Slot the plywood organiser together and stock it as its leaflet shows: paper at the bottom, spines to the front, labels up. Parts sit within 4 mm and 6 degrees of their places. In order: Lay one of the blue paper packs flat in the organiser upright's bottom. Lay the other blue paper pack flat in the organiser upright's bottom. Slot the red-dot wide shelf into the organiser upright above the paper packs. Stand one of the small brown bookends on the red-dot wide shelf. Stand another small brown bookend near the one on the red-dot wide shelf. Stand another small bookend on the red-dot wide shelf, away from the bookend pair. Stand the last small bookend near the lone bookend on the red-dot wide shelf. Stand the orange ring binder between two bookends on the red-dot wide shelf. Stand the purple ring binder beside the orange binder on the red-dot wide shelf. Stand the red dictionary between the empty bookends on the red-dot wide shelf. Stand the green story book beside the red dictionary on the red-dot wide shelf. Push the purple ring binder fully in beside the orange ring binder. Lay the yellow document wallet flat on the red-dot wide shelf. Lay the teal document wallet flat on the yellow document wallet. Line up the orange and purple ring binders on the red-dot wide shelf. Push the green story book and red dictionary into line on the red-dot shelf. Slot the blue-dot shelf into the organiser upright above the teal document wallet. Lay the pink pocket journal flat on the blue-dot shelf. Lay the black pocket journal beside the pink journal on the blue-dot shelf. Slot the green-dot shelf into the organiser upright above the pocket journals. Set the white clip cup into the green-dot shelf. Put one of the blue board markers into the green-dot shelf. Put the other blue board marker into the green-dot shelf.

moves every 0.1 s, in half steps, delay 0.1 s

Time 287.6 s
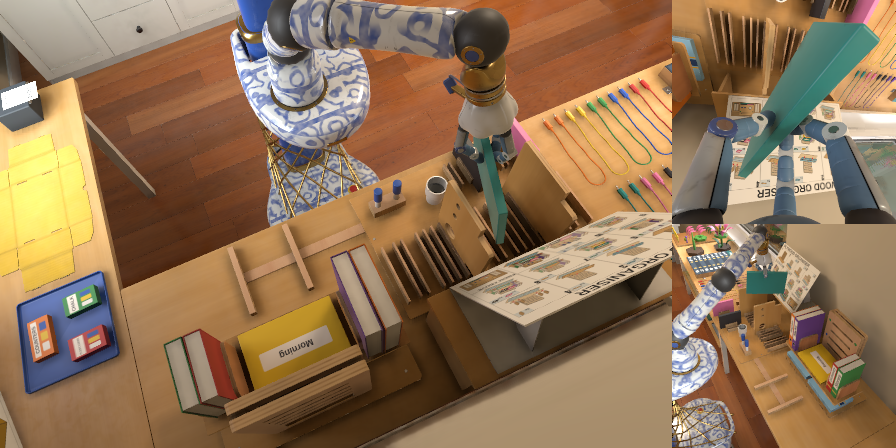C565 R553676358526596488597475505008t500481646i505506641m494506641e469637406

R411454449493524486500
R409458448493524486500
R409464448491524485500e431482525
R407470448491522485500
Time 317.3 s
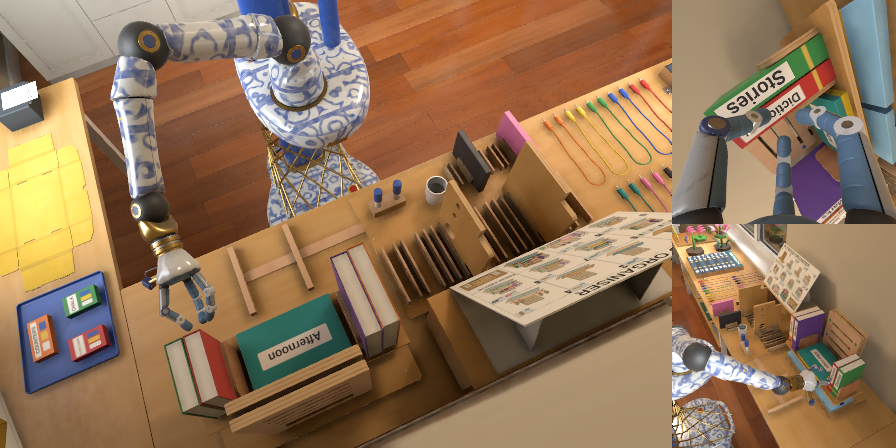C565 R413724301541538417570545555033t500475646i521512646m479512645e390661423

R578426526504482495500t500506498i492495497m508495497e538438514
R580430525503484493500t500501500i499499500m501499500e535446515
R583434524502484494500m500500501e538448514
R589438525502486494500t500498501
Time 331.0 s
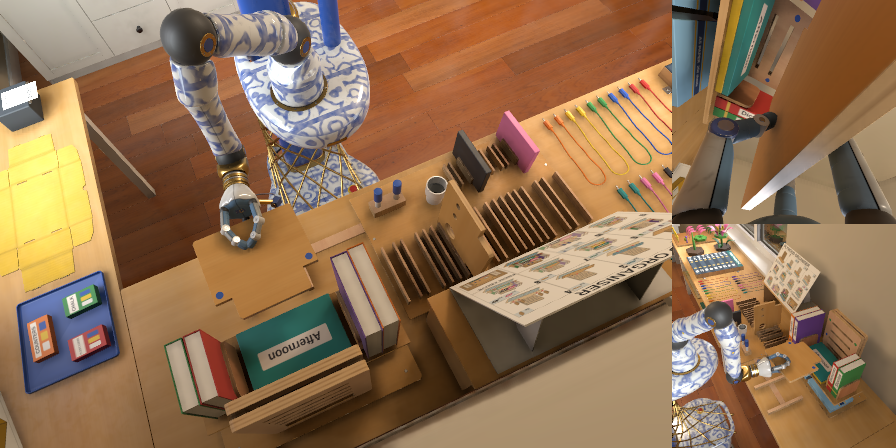C565 R433722339525497403498400503005t500484645i507505641m496506641e422643407

hold
R508514477501504492500
R515530454502508486500
R525534437500506485500
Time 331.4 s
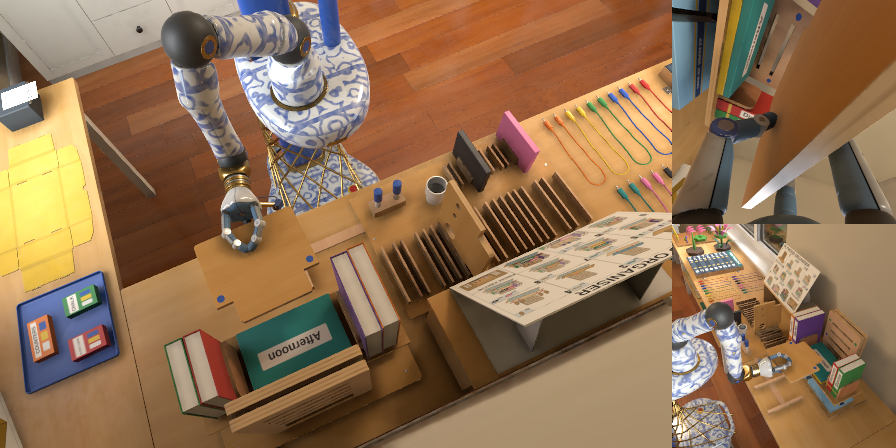C565 R434724336523497403495400502005t500484645i507505641m496506641e422644406

R533528432500504489500
R536518426
R536508424501502498500
R534504425
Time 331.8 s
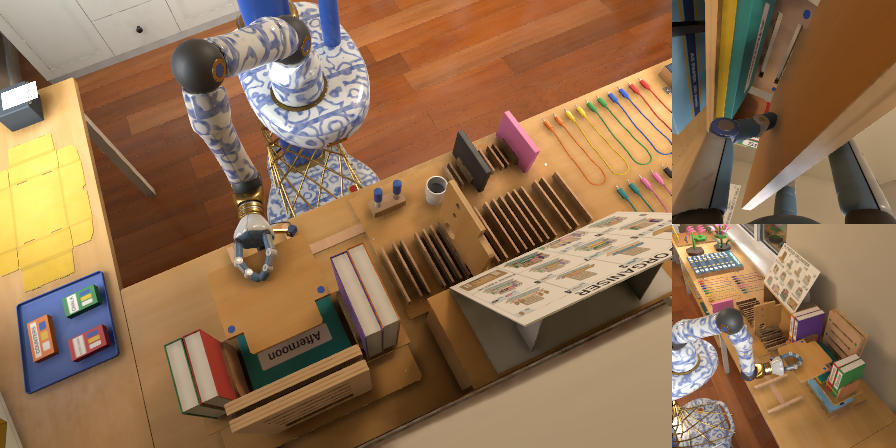C565 R440730321521496402489401502005t500484645i507505641m496506641e425652398

R533502427
R527502436
R521500450
R514498473
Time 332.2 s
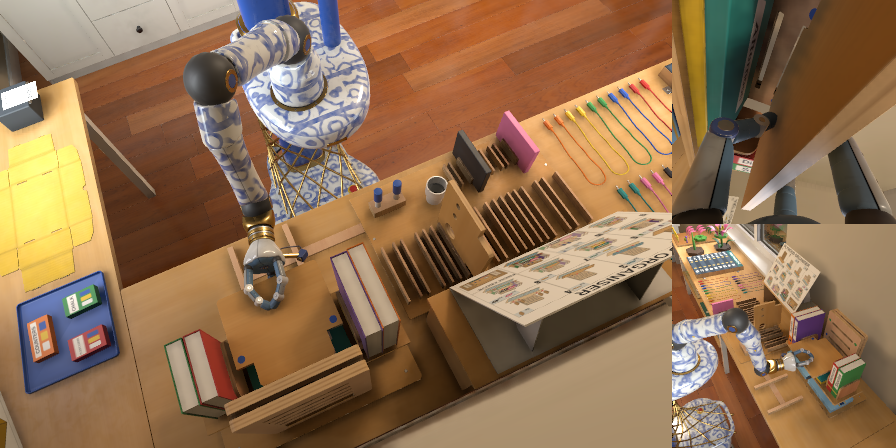C565 R447731306520496402489401502005t500484645i507505641m497506641e429655394

hold
hold
R500498500
hold
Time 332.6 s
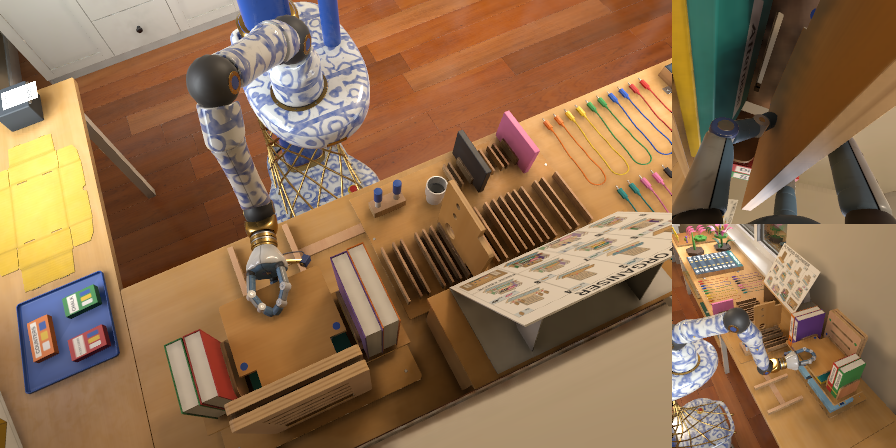C565 R448731304520496402489401501005t500484645i507505641m497506641e431656393

hold
hold
R501498498
R504498495
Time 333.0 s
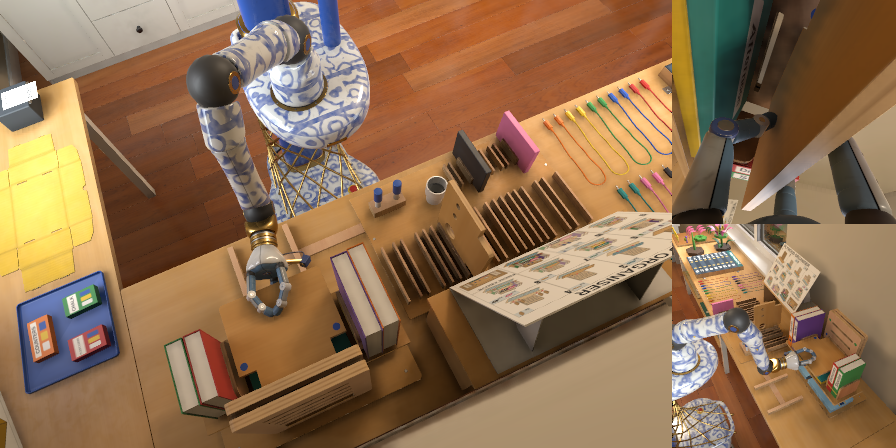C565 R448731304520496402489401501005t500484645i507505641m497506641e431656393

R506498492
R506496492
R506496492
R504498491
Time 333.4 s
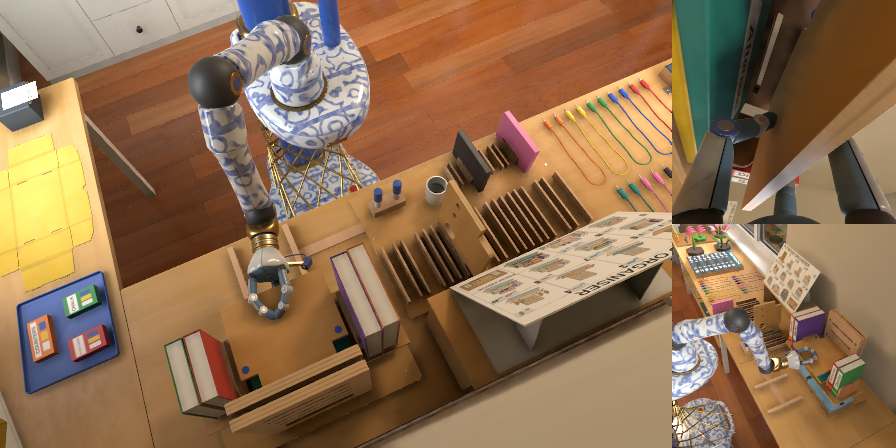C565 R449731302520496402489401501005t500484645i507505641m497506641e431657393

R505498489
R505498489
R504498491
R505498489
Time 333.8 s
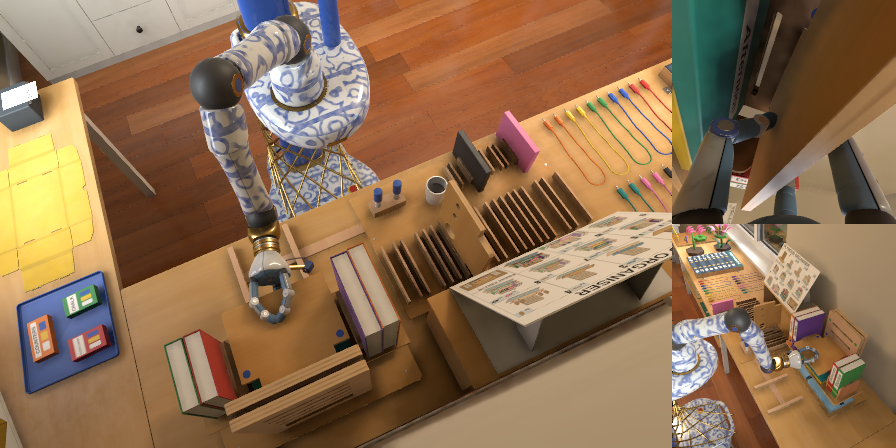C565 R450731300520496402489401501005t500484645i507505641m496506641e432657392

R507498488
R507498488
R507498488
R507498488
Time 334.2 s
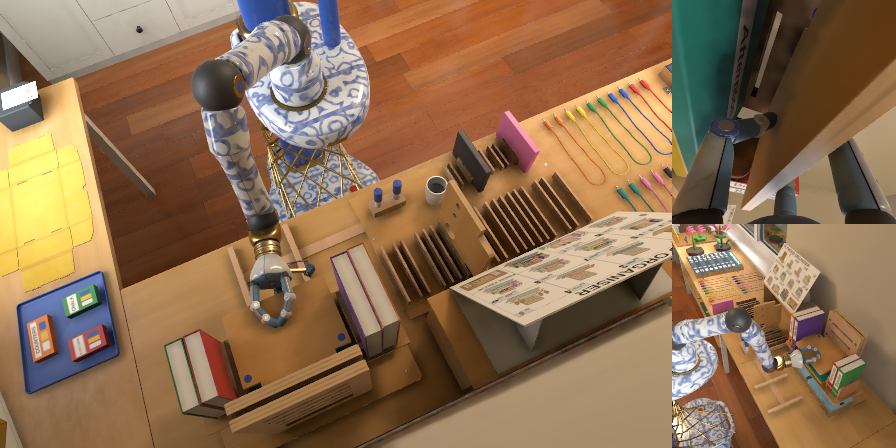C565 R450731298520496402489401501005t500484645i507505641m496506641e433658392

R507498488
R507498488
R507498488
R507498488
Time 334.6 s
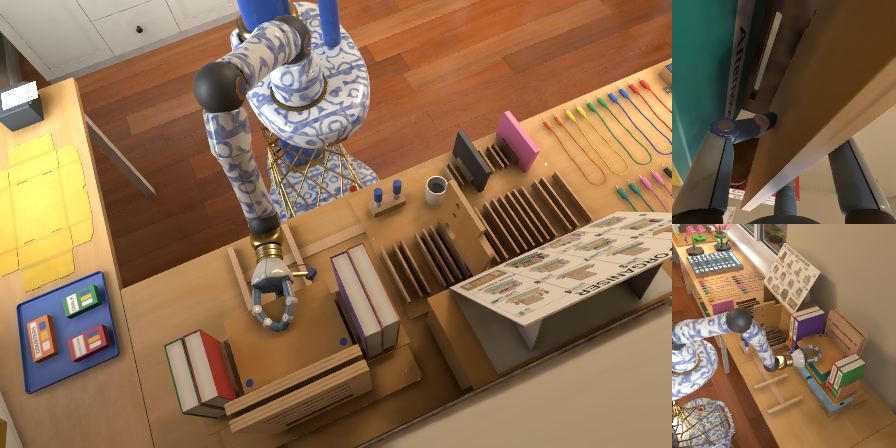C565 R452731296520496402489401501005t500484645i507505641m496506641e433658391

R505498487
R505498487
R507498488
R507498488
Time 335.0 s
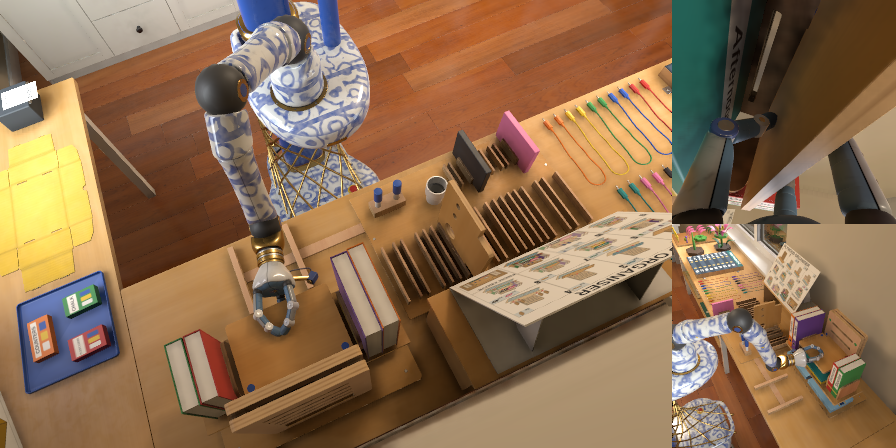C565 R452731294520496402489401501005t500484645i507505641m496506641e434659390

R507498488
R508500486
R508500486
R508500486
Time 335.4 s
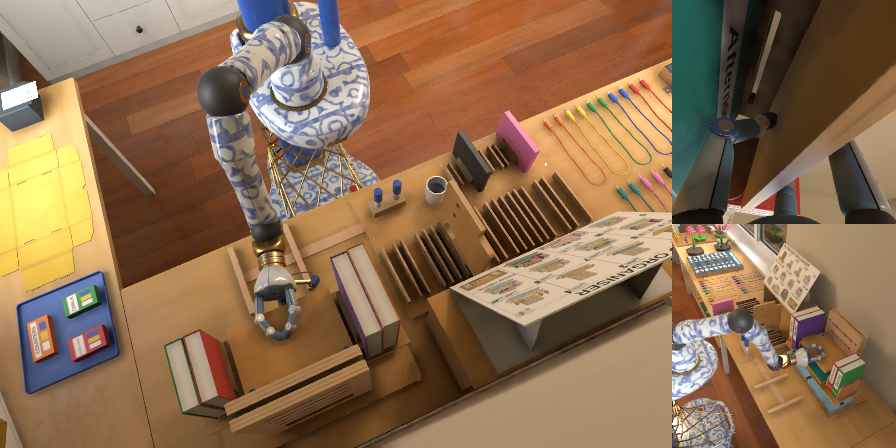C565 R453731292520496402489401502005t500484644i507506641m496506641e435660390

R508500486
R509498484t500519490
R508498486
hold
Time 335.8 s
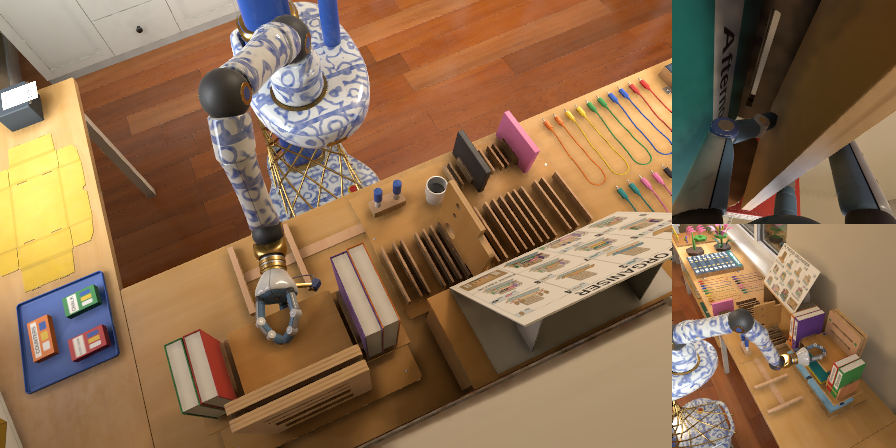C565 R454731290520496402489401501005t500484644i507506641m496507641e435661389

R503500499
hold
hold
hold
hold
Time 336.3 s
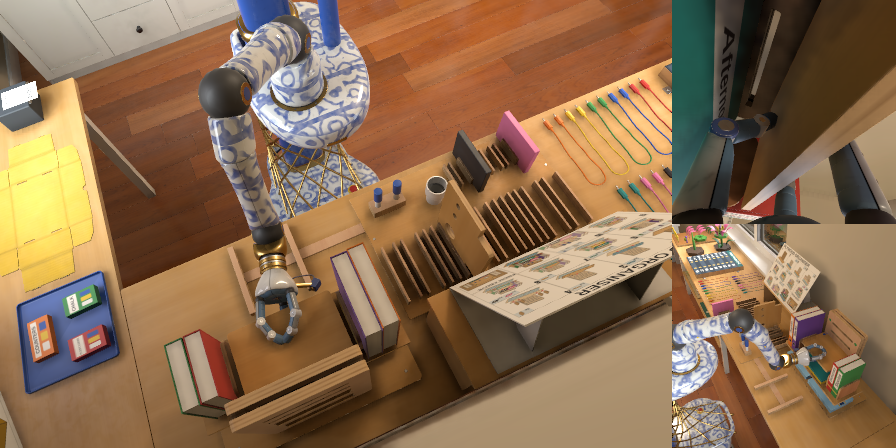C565 R454731290520496402489401502005t500484644i507506641m497507641e435661389

hold
R500500500
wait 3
R500498500
hold
Rm514487487
Ri484489488
R500500500t500515493i489491491m510490491
Rt500505498i497497497m502496497
Rt500499500i503500500m497500500
Rt500499500i504500500m496500500
Rt500498499i504500500m496500500
Ri503501500m497501500
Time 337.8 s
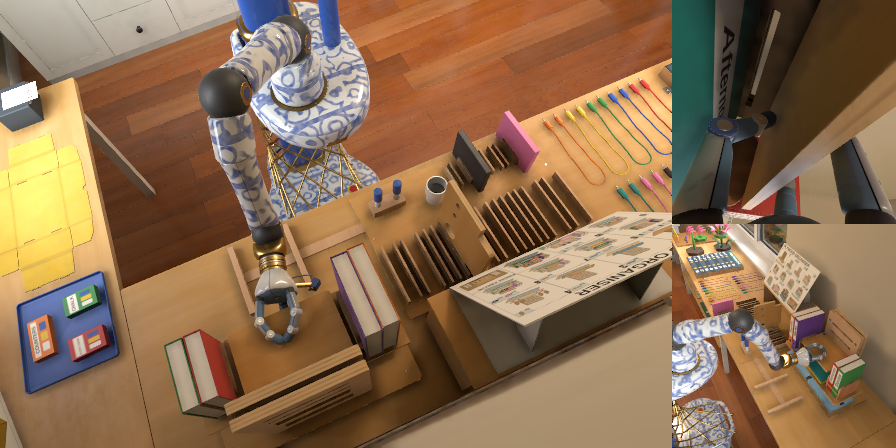C565 R454731290520496402489401502011t500482645i510507642m494508642e435661389

Rt500495500i506503501m492503501
Rt500493502i509505504m486505504
Ri509504504m484505505
Rt500498501i506503503m490502503
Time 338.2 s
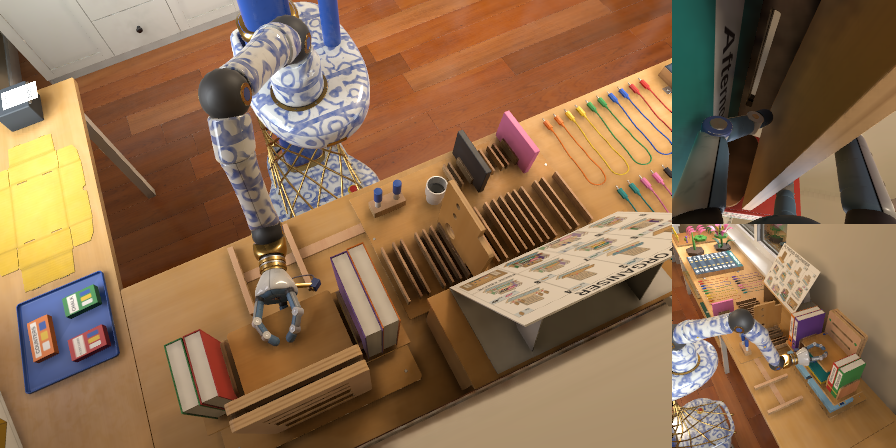C565 R454731290520496402489401502027t500476646i517510644m484512644e435661389

Ri504502502m496501502
hold
Rm501500500
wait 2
R491500527
R480500552
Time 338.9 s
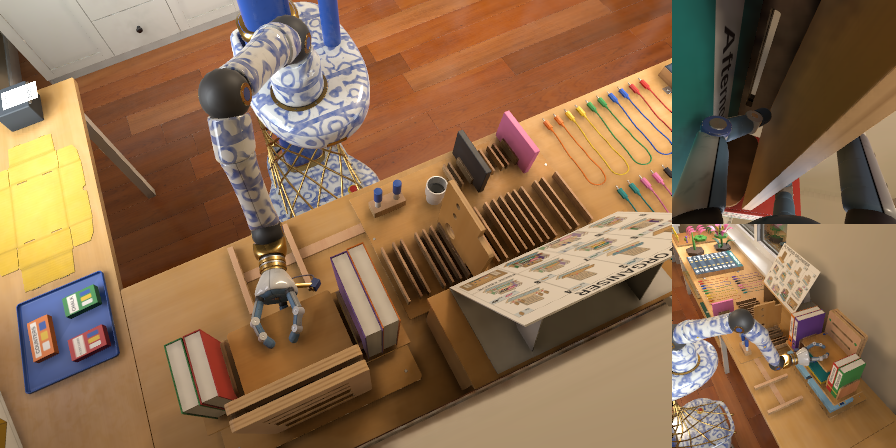C565 R454731290520496402489401502035t500475646i522513647m478513646e435661389

R471498568
R471496573t500499500
R480480568497500503500
R493456558493502506500
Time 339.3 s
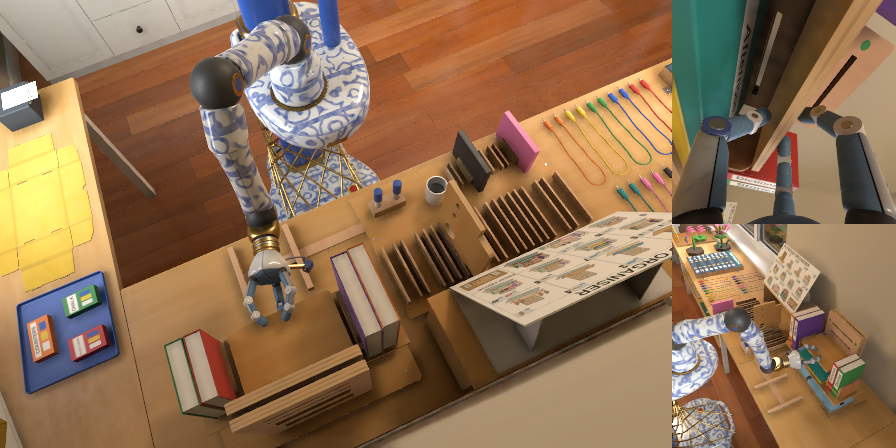C565 R449731303520496402489401501035t500475646i522513647m478513646e432656393

R514428543488502512500
R533408529486504518500
R546400524485506520500
R553402524482508523500
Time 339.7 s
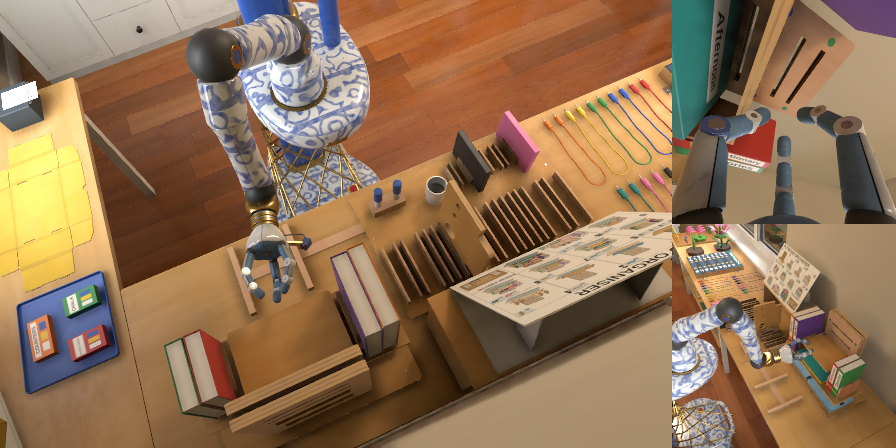C565 R451717312519491402497400508036t500474646i522513647m478513646e435645400

R561408526483510525500
R569416527482510527500
R579424529483512530500
R585434530484512532500
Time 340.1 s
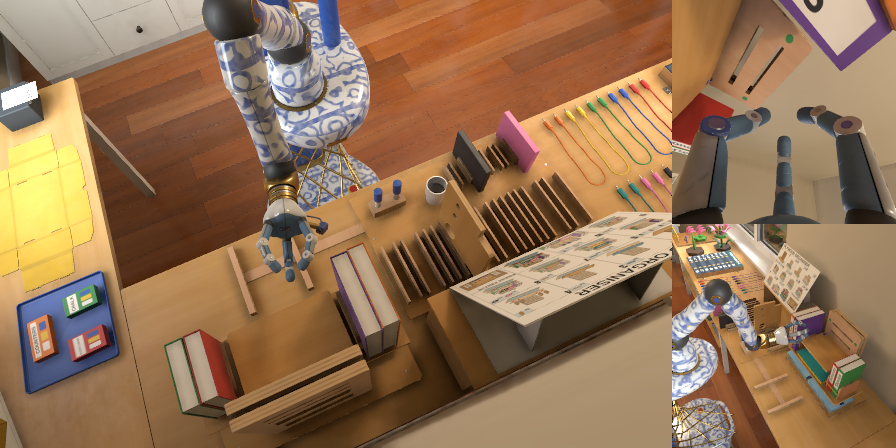C565 R463697318515483403516403520036t500474646i523513647m478513646e446633410

R594448533488512534500
R600460536490512533500
R603474539493512532500
R604486542496510531500e546494515
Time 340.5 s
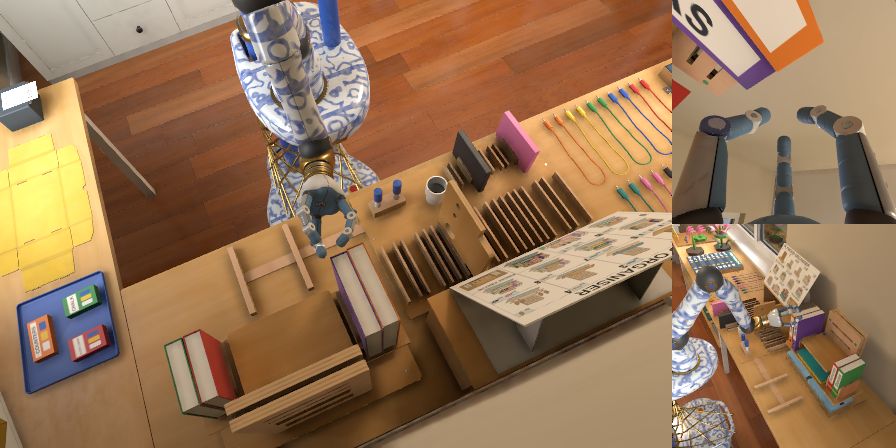C565 R482685324511477403541412526036t500474646i523513647m478513646e457627418

R603496548500508530500e542498513
R599502553500506530500
R596508560502504531500
R593514563505502530500
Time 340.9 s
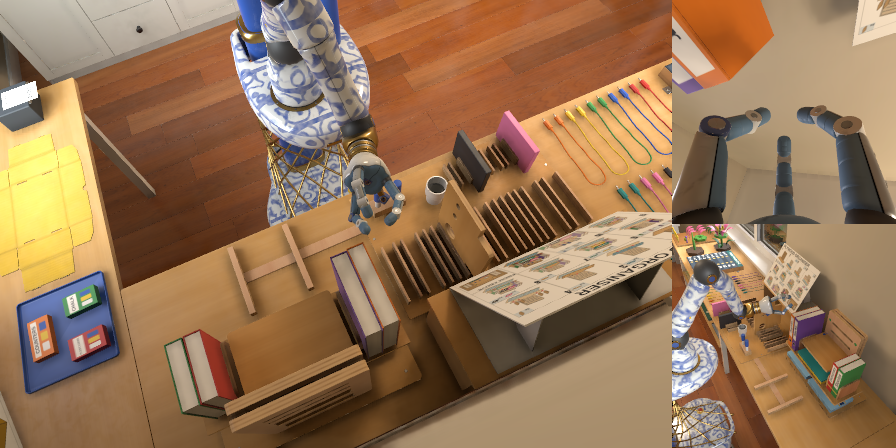C565 R504684334510478403561424523036t500474646i523513647m478513646e467626421

R589518568507502529500
R583522572507500529500
R578524577506498531500
R575526579506498531500
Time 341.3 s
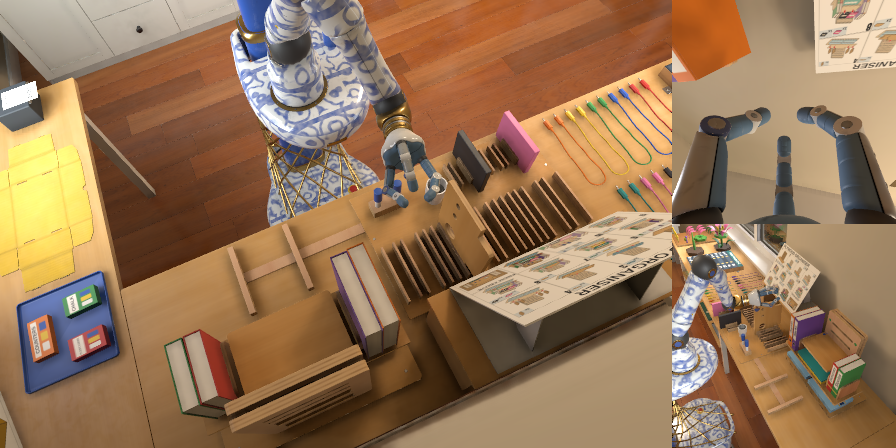C565 R520687347512484402575437520036t500474646i523513647m478513646e477626424

R572530582508496532500e537508509
R567532583508496532500
R560532584506494531500
R560536588506492531500
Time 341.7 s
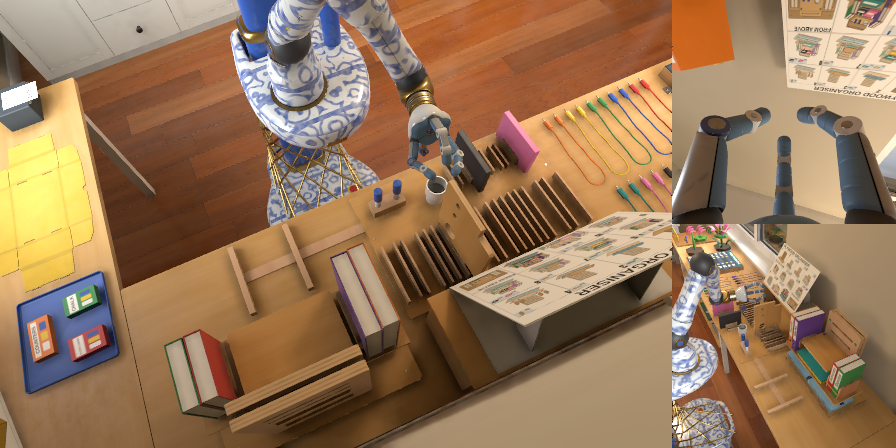C565 R538694366518494402589458519036t500474646i523513647m478513646e485628427

R556538589506492531500
R553540590509492530500
R551542589507492529500
R549544590507490529500e549528512
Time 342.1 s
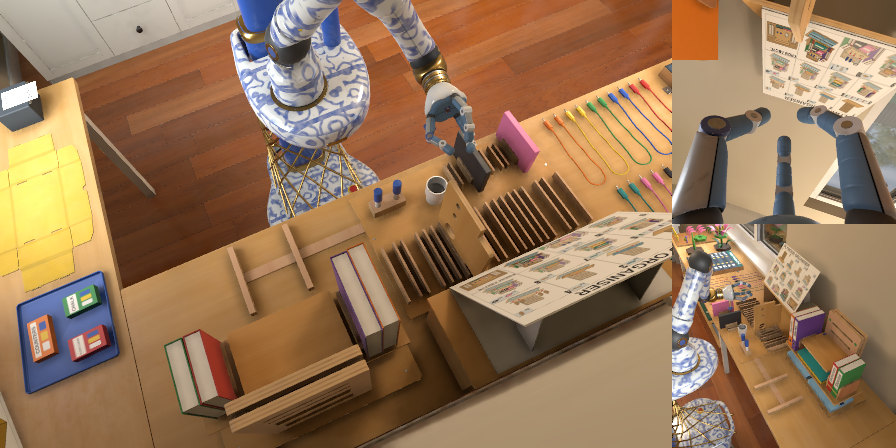C565 R550702385523503403595477522036t500474646i523513647m478513646e495631431

R547548589508490527500
R545548589507490525500
R545552589506490522500
R544554586507490520500
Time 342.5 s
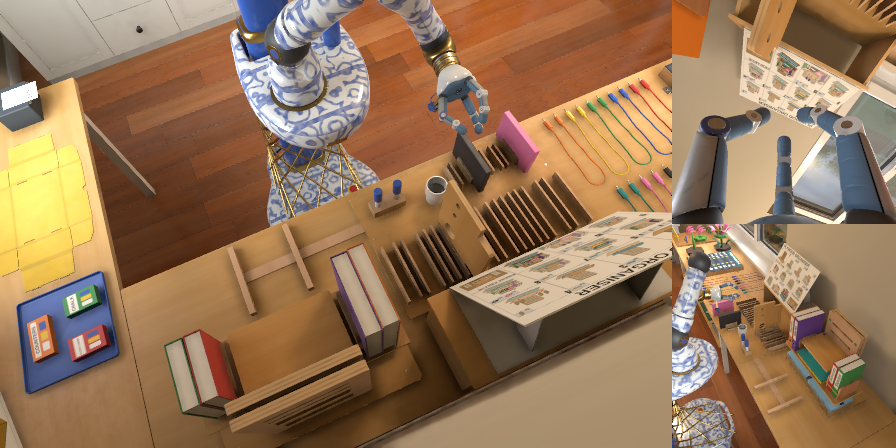C565 R560713404528513405596496528036t500474646i523513647m478513646e506637435

R543558583507492518500
R546560582508492517500e552540546
R546562580507492514500
R545564580509492510500
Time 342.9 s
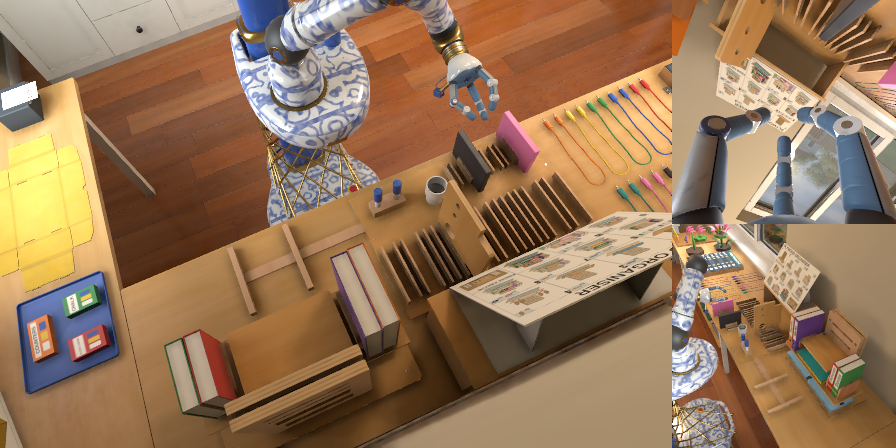C565 R570725422531522408594507533036t500474646i523513647m478513646e518647442

R544568575508494506500
R546572571509494504500
R545576569509494499500
R544576566508496497500
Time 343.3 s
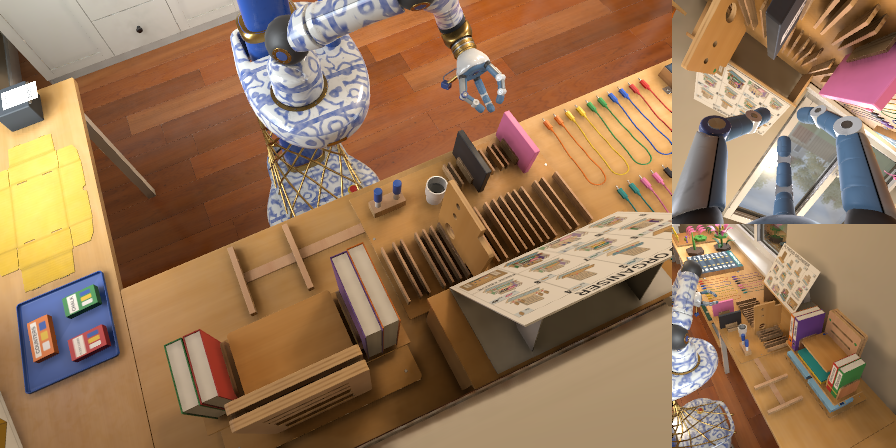C565 R579740438534528410592511538036t500474646i523513647m478513646e529659451

R543576562507496494500
R542574555508498491500e527578538
R535560541507498490500e519566527
R525544528504498491500
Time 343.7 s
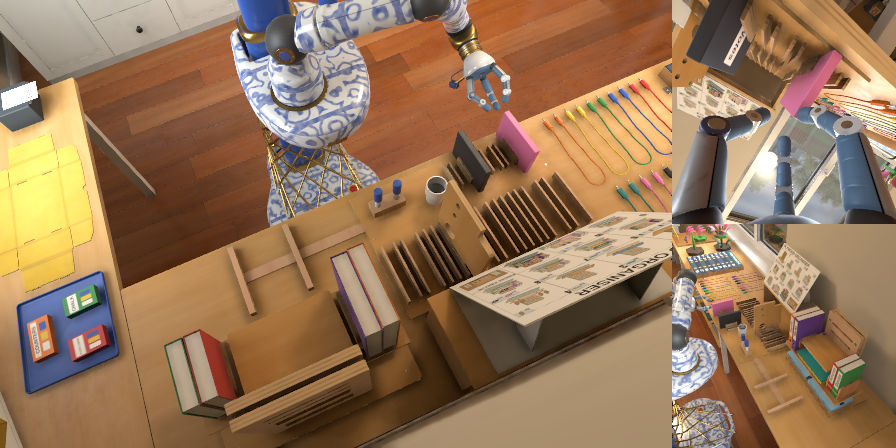C565 R588754450536531412592507540036t500474646i523513647m478513646e536676460

R513524514
hold
hold
hold
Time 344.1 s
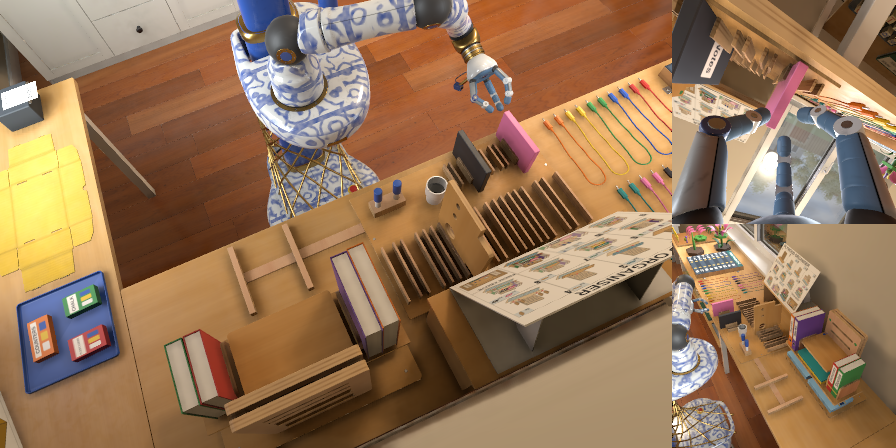C565 R592762455538531413592501540036t500474646i523513647m478513646e537683464

hold
R508494482
R517490464499500497500
R522498453
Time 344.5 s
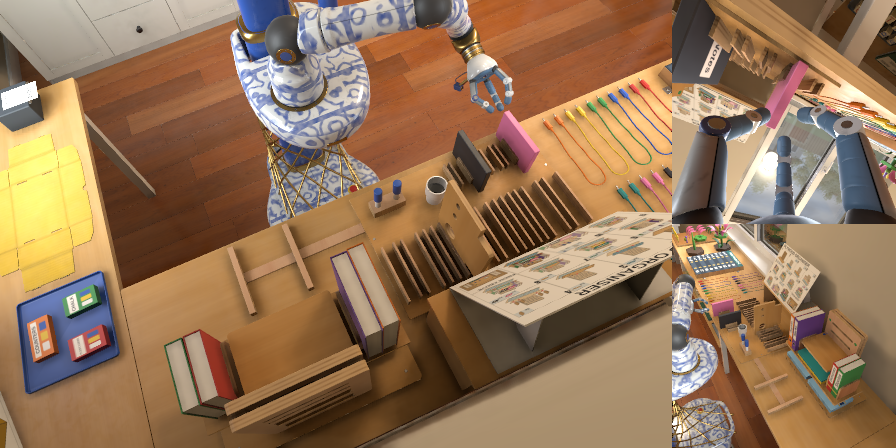C565 R593762454538531413592501540036t500474646i523513647m478513646e537682463

R522510453
R519514456
R516512461
R513510469
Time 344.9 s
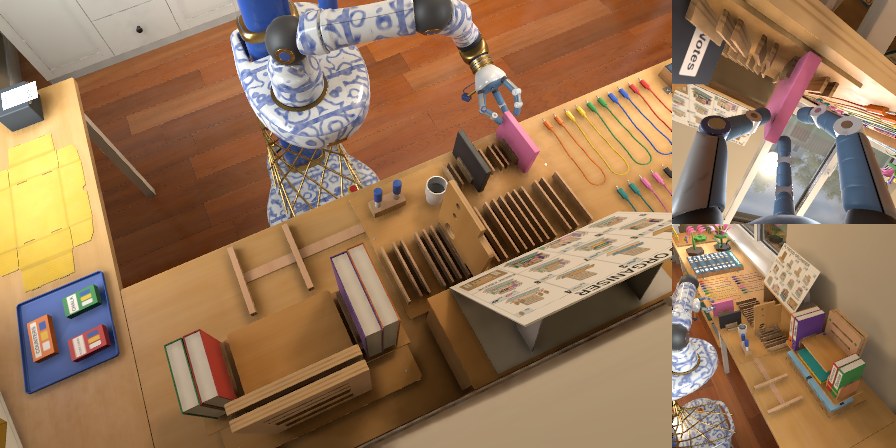C565 R597763446538530413592500540036t500474646i523513647m478513646e537683459

R510508476
R504504484
hold
R500500500
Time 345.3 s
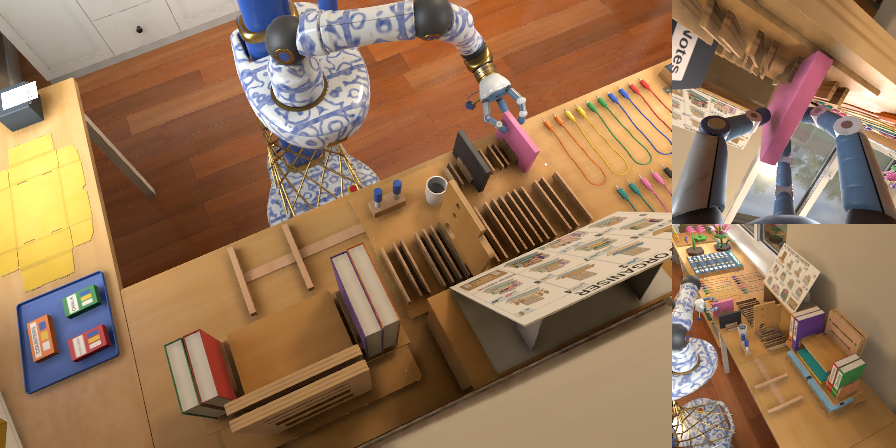C565 R599765439538530413592500540036t500474646i523513647m478513646e537684456

Rt500502500i497499500m501499500
Rt500504500i496498500m503498500
hold
Ri496498498m503498499
Rt500508497i488493495m511494496
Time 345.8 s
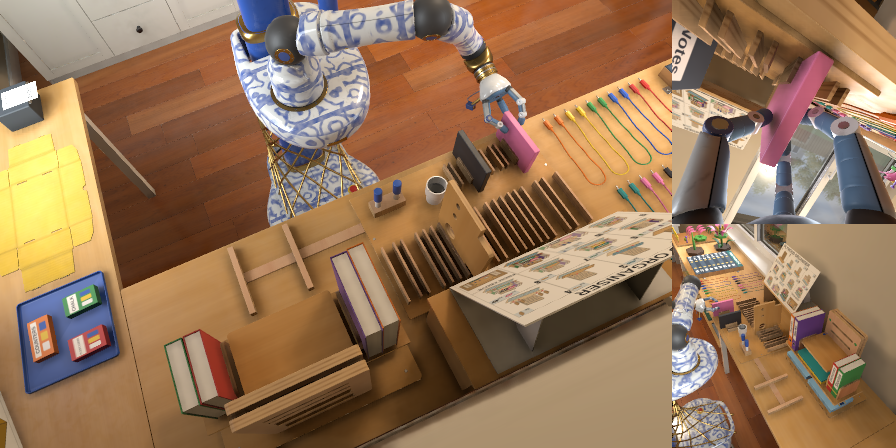C565 R600765439538530413592500540030t500477646i519511647m480512646e537684456

Rt500514494i482489490m518490491
Rt500512495i486492493m514492493
Rt500518491i484488489m516489490
Rt500521489i486487489m512488490
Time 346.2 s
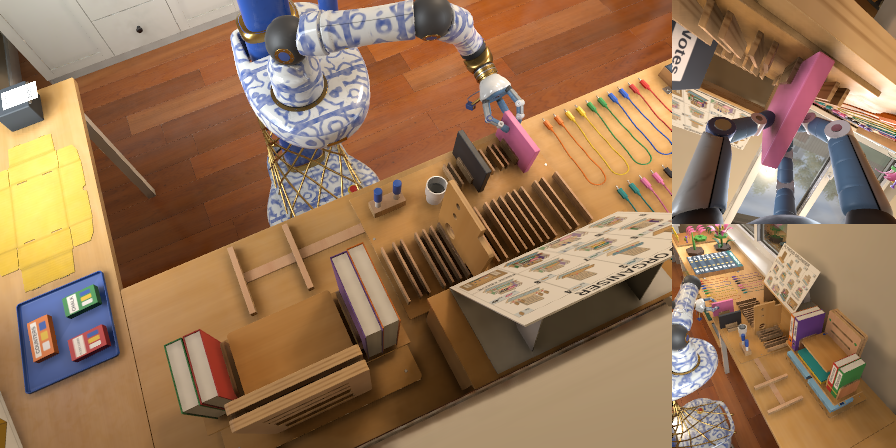C565 R600765439538530413592500540012t500480645i508507642m492508642e537684456

Rt500523488i486486489m512487490
Ri487486489m511486491
Ri487485489
Ri488484489m510485491
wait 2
R500478500
R500456500i489483489m509485491
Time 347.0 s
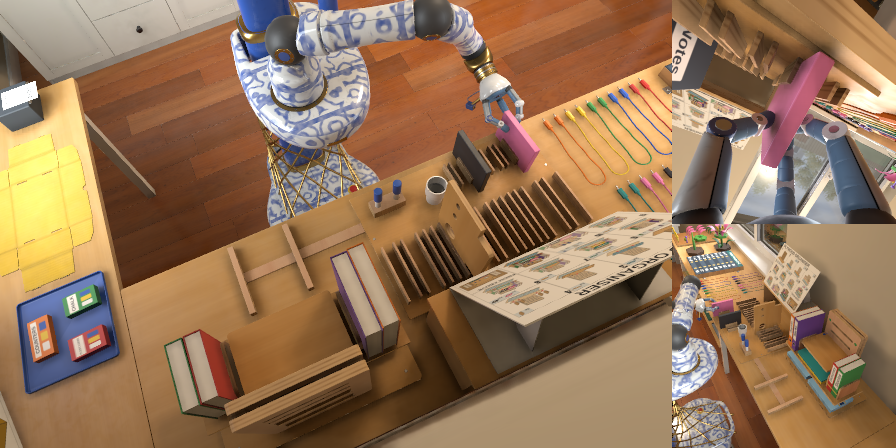C565 R600765439538530413592500540009t500481645i506507642m494507642e537684456

R500440500
R499438502e488458486
R500446500i490483490m508484491
R500458500
